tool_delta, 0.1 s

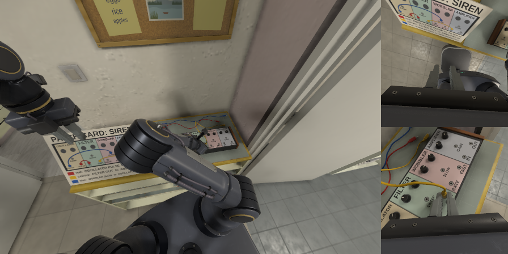R 86 662 401, 49 76 42, 65 0 -76, 9. L -344 316 216, 0 100 0, 92 0 38, 22. Base. Camera 745, 0 77 63, 100 0 0

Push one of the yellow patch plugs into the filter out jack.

R494500507500498499491 L500500500500500500500 B500500500
